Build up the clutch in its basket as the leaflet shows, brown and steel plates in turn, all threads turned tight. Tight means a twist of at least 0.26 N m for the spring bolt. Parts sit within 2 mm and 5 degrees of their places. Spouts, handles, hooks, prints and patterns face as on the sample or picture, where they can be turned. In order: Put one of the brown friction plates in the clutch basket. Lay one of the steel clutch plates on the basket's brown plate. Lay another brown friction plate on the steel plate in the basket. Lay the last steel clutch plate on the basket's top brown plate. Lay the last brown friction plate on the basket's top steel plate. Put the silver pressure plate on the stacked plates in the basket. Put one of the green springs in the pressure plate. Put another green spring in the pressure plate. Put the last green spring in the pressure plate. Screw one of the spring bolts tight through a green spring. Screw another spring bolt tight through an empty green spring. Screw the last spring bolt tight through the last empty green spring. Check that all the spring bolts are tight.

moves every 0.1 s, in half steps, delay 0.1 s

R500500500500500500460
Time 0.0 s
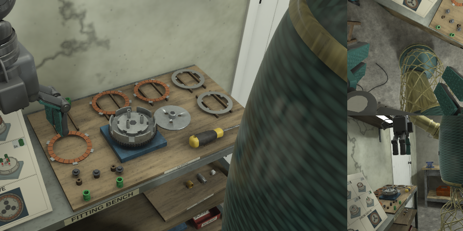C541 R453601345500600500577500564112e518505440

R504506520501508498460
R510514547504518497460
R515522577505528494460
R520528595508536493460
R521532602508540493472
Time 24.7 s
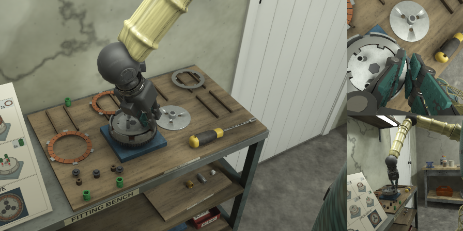C541 R498663434529590533588489453016e557521440

hold
R500498500
hold
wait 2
R501492498
R500480500
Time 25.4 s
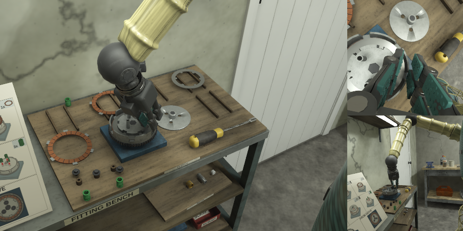C541 R498662434529590533588489453017e558520440

R498450503500498500500
R495424509497494501500
R486416529494480503500
R474428552489464503511
R462462577485450505500
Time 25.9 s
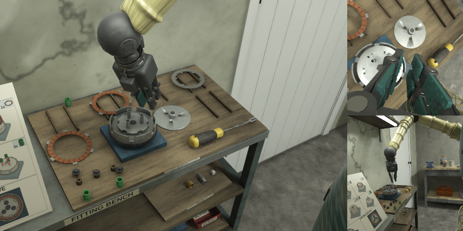C541 R494644440522592532594489467018e569511443

R457504591484442507500e552530546
R456536592489438507500
R456552588492440509500
R457562582495444509500
R461568579498446511500
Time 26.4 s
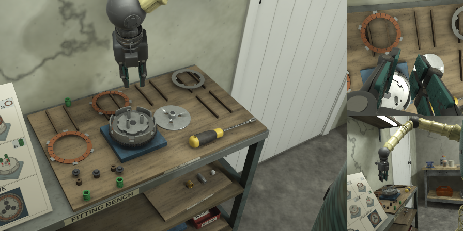C541 R482653464500596528597494522028e579525455

R463574576501446510500
R463574571503450511500
R470564559504458509500
R478552543503468506500
R487530523504482505500
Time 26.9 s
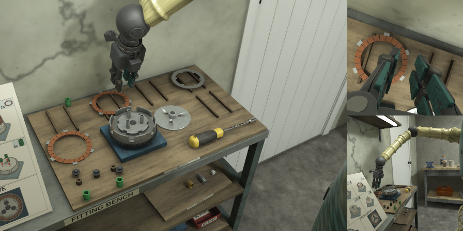C541 R474670482482595525580500560028e582543462

hold
hold
hold
R503518499499500502496
R504532500499498502500
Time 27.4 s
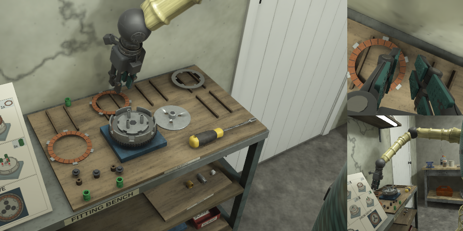C541 R474672483479594525578500562025e582545462

R503532499
R501522498
hold
hold
hold
